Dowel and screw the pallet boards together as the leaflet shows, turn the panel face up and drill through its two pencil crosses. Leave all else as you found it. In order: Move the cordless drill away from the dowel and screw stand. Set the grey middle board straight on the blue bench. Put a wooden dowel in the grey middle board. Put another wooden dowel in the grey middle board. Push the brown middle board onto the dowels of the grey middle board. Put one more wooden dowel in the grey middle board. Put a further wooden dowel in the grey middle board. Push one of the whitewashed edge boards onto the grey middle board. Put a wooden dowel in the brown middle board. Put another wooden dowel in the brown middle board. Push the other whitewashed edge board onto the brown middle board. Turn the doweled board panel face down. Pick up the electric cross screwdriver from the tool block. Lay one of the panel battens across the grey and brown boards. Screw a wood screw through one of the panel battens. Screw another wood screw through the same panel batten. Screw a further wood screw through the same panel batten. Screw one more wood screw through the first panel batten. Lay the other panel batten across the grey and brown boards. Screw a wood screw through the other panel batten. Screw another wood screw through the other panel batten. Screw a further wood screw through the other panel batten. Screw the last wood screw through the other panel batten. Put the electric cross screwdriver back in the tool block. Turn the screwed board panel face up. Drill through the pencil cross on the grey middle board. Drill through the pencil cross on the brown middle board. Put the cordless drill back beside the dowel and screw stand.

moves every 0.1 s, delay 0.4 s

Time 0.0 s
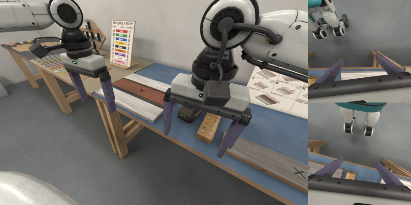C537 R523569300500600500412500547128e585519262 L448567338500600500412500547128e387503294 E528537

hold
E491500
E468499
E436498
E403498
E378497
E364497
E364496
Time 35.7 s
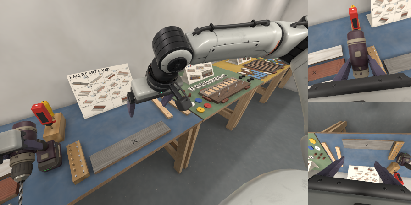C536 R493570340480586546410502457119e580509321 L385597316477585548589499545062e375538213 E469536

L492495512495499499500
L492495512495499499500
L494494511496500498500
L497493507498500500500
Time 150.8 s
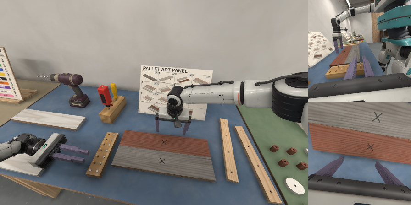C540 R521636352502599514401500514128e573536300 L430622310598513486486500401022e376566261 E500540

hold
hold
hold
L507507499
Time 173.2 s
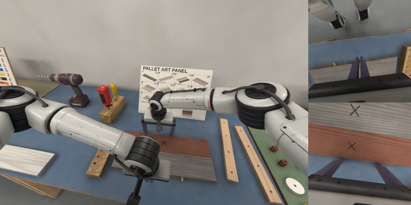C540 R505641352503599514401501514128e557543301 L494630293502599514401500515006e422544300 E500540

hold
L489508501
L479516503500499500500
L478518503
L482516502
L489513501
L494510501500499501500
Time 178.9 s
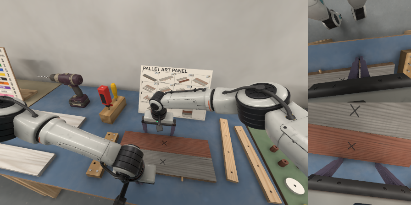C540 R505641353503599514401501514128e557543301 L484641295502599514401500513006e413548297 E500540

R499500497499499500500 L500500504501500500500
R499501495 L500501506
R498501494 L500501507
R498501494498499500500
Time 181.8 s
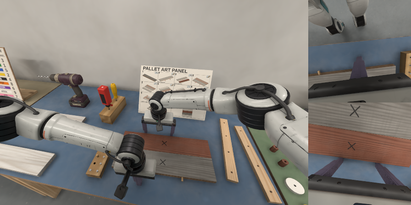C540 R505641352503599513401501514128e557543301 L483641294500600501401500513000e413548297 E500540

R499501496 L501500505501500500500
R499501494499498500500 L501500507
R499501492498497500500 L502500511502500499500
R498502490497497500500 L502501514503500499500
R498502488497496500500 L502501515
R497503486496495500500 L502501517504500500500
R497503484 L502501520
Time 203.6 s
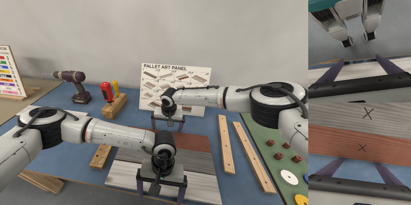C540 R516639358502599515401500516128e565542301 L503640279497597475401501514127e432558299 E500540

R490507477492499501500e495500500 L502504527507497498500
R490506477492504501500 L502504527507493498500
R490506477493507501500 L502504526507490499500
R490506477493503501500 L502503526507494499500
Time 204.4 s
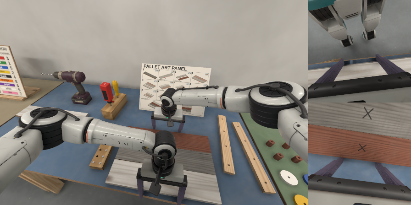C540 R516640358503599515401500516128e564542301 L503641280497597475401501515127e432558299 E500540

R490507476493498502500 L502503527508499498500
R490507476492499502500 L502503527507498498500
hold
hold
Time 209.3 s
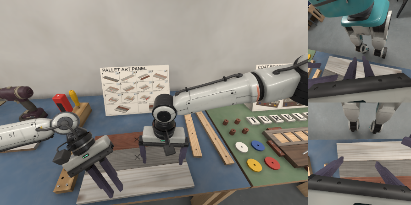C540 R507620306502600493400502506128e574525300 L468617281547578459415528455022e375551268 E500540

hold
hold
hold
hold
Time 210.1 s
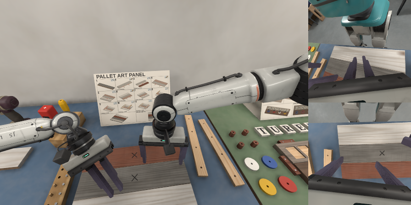C540 R507621306502600493400502506128e574525299 L468617280547578458415528455022e375551268 E500540

L495493496489487491500
R499501497499500500500 L493497499489488491500
R497504483495498500500 L489502506490490490500
R494506467491496500500 L484506512490491489500
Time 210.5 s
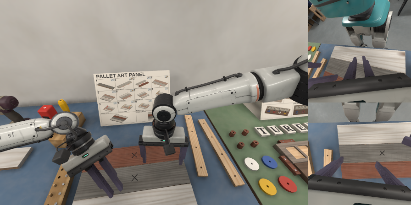C540 R507621306502600493400502506128e574525299 L468617280548577458415528454022e374551266 E500540

R489507457490496501500 L478511517489491488500
R486507454491496502500e489511503 L472515521489491488500
R484508452491496502500e486511503 L465514520490490490500
R484510453490496501500e482514503 L461512517490489491500
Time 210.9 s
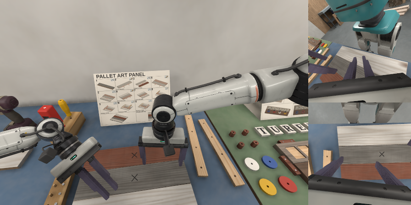C540 R506621303502599490400502504128e573526299 L465615280567560457431529434022e369552257 E500540

R485511453489496500500 L459508512490487492500
R485511454489495500500 L459504508491486494500
R487513457489495500500 L458500504491486495500
R489515463490496499500 L459498501491485495500
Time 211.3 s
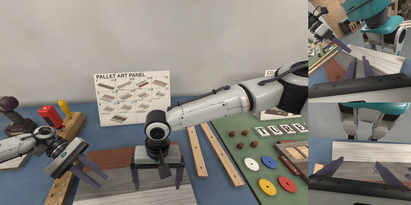C540 R500625283501597476400500498128e569531301 L452621288582540460447528420022e370558255 E500540

R493517477494498499500 L460497498492484496500e492492483
R497518491498499500500 L460495496493484497500e492490484
R500517499 L460494495493485497500
R500514503 L461494495493484496500
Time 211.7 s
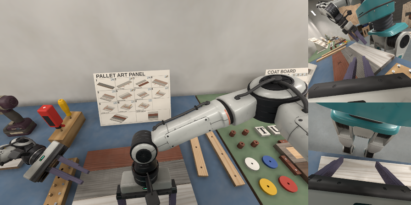C540 R494630263504592460400500490128e560540302 L434622292593526474468520407022e368559250 E500540

R500508503 L462494494493484496500
L466496494494486497500
R500500500500500500500 L478507496496491498500
L490516498498496499500
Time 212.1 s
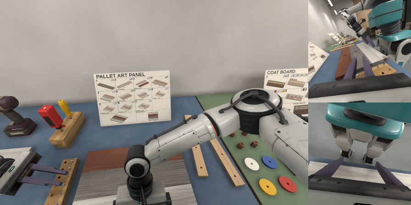C540 R492638257506589456401500488128e555547301 L416621291598518495493510401022e365556242 E500540

L498513500
L500505500
hold
hold
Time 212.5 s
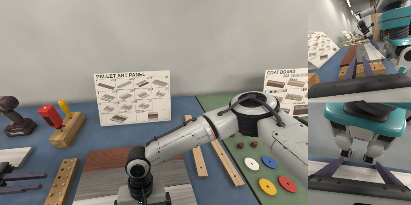C540 R492640257505589456401500488128e555549301 L401620289598514514514501401022e364555237 E500540

hold
L507507501
L513514502
L514515502
L509513502
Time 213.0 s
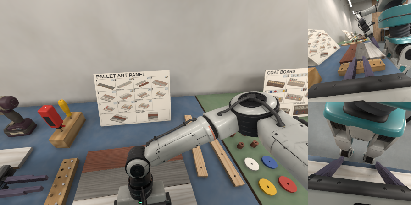C540 R492640257505589455401500488128e555549301 L401623288598514514514500401022e365558239 E500540

L505511501
L502508500
hold
L500501500
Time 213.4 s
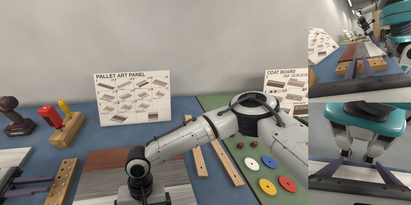C540 R492640257505589455401500488128e555549301 L405628289598514514514500401022e366561240 E500540

L499500500500500500478
hold
hold
hold
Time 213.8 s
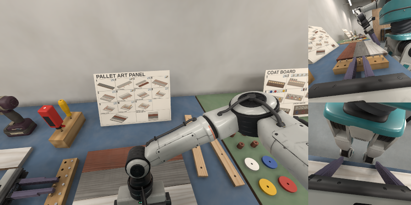C540 R492640257505589455401500488128e555549301 L406632289598514514514500401022e367564241 E500540

hold
hold
hold
hold
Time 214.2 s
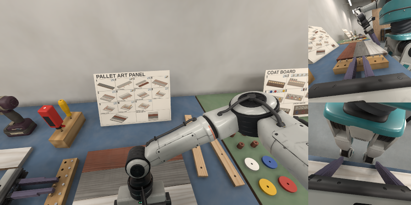C540 R492640257505589455401500488128e555549301 L406632289598514514514500401022e367564241 E500540

hold
hold
hold
hold
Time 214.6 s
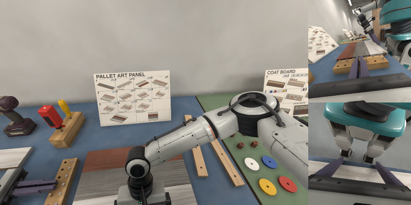C540 R492640257505589455401500488128e555549301 L406632289598514514514500401006e367564241 E500540

L500493500
L501486500
L502477500499500500500
L505473503498500500500
L518479512495500500500
L533489522491500499500
L540495527489500499500
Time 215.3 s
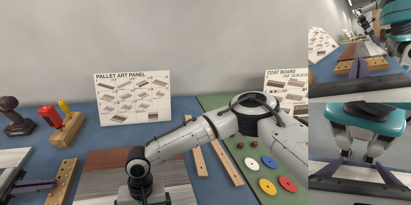C540 R492640257505589455401500488128e555549301 L406629289598514514514500401006e366561239 E500540

L542497528488499500500e503501513
L543497528487499502500
L543497529487499503500
L541497529487498504500
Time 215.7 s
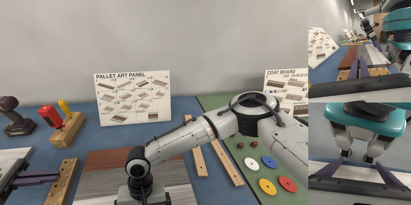C540 R492640257506589455401500488128e555549301 L414620294598515513514492401006e363554237 E500540

L540496528486497505500
L538496526485496507500
L534496524485495508500
L527495521486494509500
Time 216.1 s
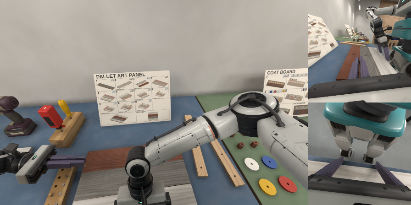C540 R492640257506589455401500488128e555549301 L433619307598519510515473405006e365556244 E500540

L522495518487494511500
L518496515488493512500
L514496513488493512500
L511496510489492512500e503482514
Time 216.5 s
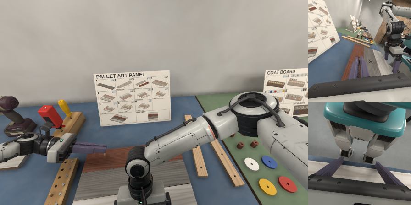C540 R492640257506589455401500488128e555549301 L449617317595529509522457412006e368556251 E500540

L508497508489492512500e503480513
L506497507489492512500e504480513
L505497506490491512500e507479516
L503498505490491513500
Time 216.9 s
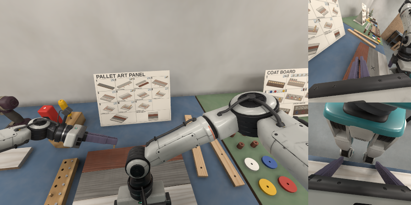C540 R492640257506589455401500488128e555549301 L458615325588546511538446425006e369551257 E500540

L503498505491491513500
L503500504491491513500
L502500504491490513500
L503501504491490513500
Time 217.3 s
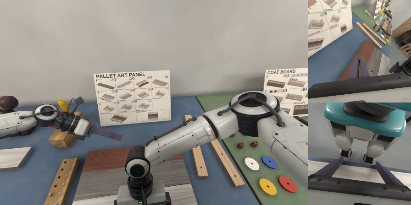C540 R492640257506589455401500488128e555548301 L462614328576564512557444440006e371541264 E500540

L504502504491490513500
L505503505491490513500
L506504505491490513500
L508505506491490512500
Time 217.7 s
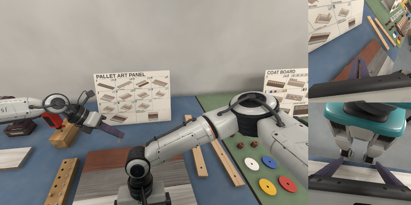C540 R492640257506589455401500488128e555549301 L463613331558581511577451459006e376532271 E500540

L511507507492490512500
L514508508492491513500
L517510509491491513500
L520513510491490513500
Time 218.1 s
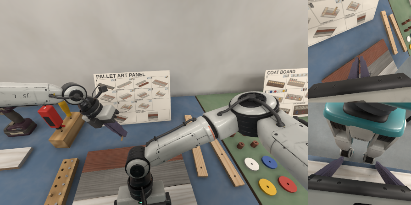C540 R492640257506589455401500488128e555549301 L465614332542590508589461475006e387523282 E500540

L523515512492490512500
L525517512492491512500
L525517511493493510500
L517518508497496506500
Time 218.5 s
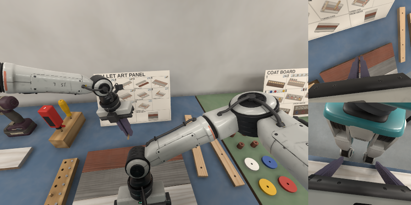C540 R492640257506589456401500488128e555549301 L470618336523597500597477493006e406520293 E500540

L507517504499498503500
R500500500 L501511502
hold
hold
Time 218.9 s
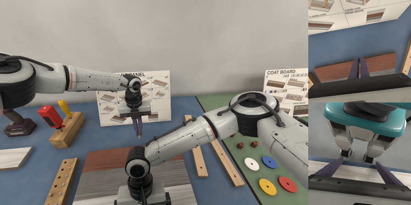C540 R492640257506589456401500488128e555549301 L482625341504599486599498510006e431528301 E500540

hold
hold
hold
hold
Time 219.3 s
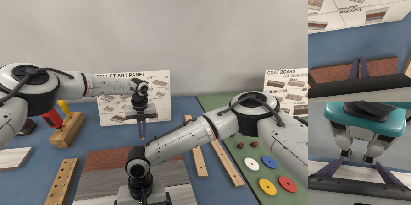C540 R492640257505589455401500488128e555549301 L484630342501599485599501512006e436533302 E500540

L510508501501499500500
L520516502
L523518502
L519515502501499499500
L511513501
L505510501
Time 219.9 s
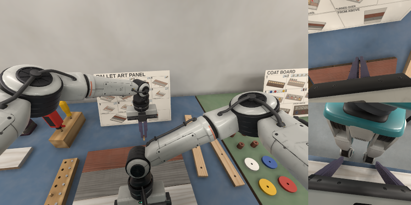C540 R492640257506589456401500488128e556549301 L485632342501599486599500513006e438534302 E500540

L502508501
L501507500
L500504500
L500501500
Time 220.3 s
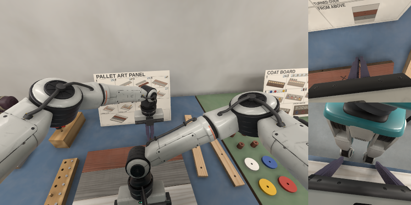C540 R492640257506589456401500488128e555549301 L493639343502599487599500514006e446541301 E500540

L500500498
L500500496
L500500496
R500500501 L501500495
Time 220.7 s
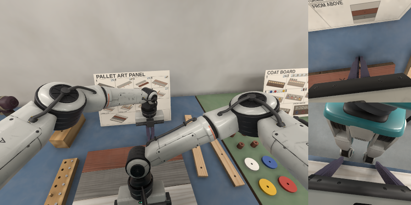C540 R492640257505589455401500488128e555549301 L494641343502599487599500513006e447543301 E500540

R499500502 L501500495
R499501503 L500500495499500500500
R499501504501500500500 L500501494
R499501505 L501501493498500500500
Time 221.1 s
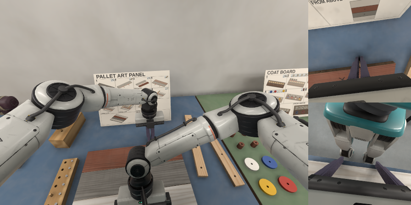C540 R492640257505589455401500488128e555549301 L494641342502599487599500514006e446542301 E500540

R499501506 L501501493
hold
hold
R500501504 L500501495498501500510
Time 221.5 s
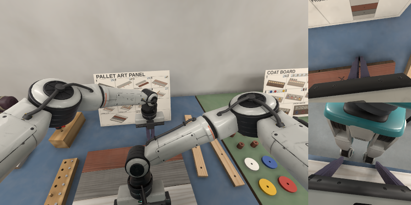C540 R492640258506589455401500488128e555549301 L494641341502599488599499514006e445541301 E500540

R500501503 L500501497498501500509
R500500502 L500500498499500500500
R500500500500501500500 L499500500500500500500
L499500504503500501500
L499500508506500501500
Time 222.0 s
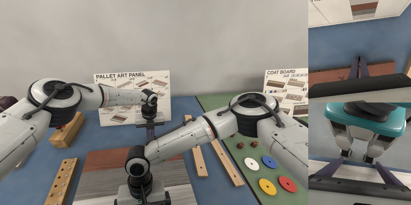C540 R492640258506589455401500488128e555549301 L494641341502599488599499514006e445541301 E500540

R500500501500500500500 L499500508507501501500
L498500509507501502500e496494499
L500500506505500501500e496500500
Le497501500
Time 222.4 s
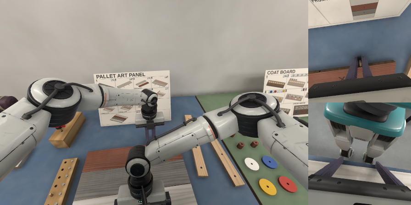C540 R492640258505589455401500488128e556549301 L494641341502599490599500513015e445540301 E500540

R500500500
L500500499500500500485
hold
hold
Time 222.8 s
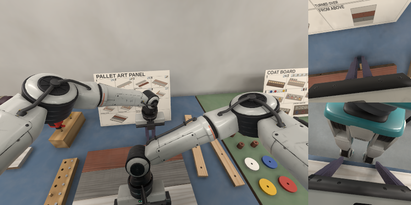C540 R492640258505589455401500488128e556549301 L494641345500600499599500512015e444538302 E500540

hold
hold
hold
hold
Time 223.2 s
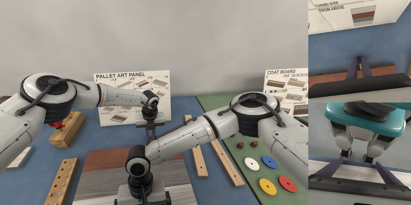C540 R492639258505589455401500488128e556549301 L494641344500600500599500513015e443538302 E500540

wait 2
R500501502501499500500 L500500497499500500500
R500501504 L501501493
R499502506501499500500 L501501492499500500500
R499502508502498500500 L501501490498500500500
R499503511503497501500 L502502486497501500500
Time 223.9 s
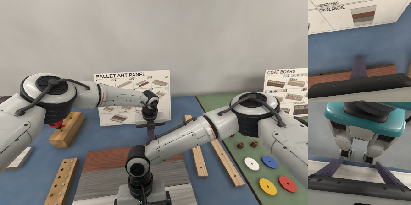C540 R492639258505589455401500488128e556549301 L494641344500600499599500513000e443538302 E500540

R498504513 L502502484496501500500
R498504515504496501500 L502502482
R498505517 L503502480495500500500
R498505519505495502500e497493501 L503503478
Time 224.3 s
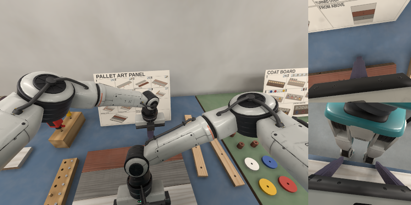C540 R492640258506589455401501487128e555549301 L494641343500600500599500513000e442537302 E500540

R498506521506495502500 L504503476493501500500
hold
hold
R498504515504496502500 L503503486495501500500
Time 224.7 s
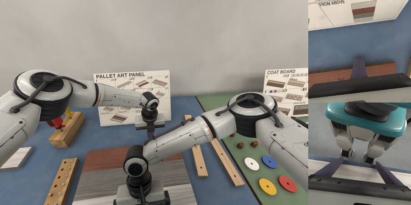C540 R492640258507589455401501487128e554549301 L494641342500600500599500514000e442536302 E500540

R499503510503498502500 L501502493496501500500
R500501504502500502500 L500501501497501500500
R498500498501501502500 L499499508499501500500
R489499494500501501500 L499488508
R478499492 L500476503500501499522
